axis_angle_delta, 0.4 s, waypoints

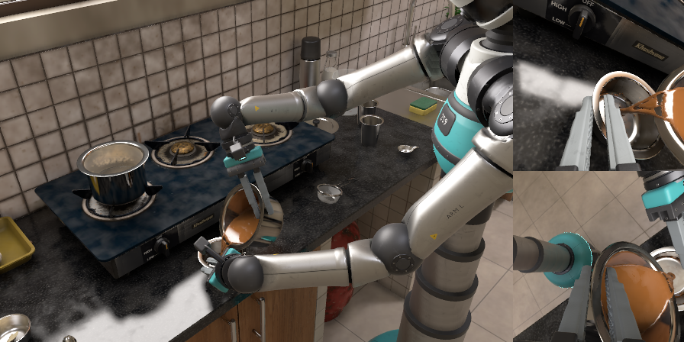R 431 0 163, -34 36 -87, 94 8 -34, 16. L 555 48 42, 43 -68 -59, -50 -72 48, 12. Camera 405 828 804, 4 -84 -54, -100 -4 -2

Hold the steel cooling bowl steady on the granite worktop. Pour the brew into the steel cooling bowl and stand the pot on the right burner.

right position: 0.7 0.3 0.1; rotation: -0.60 0.80 -0.01 4.9; gripper: 0.0
left position: 0.0 0.0 0.0; rotation: -0.42 -0.88 -0.22 0.1; gripper: 0.8
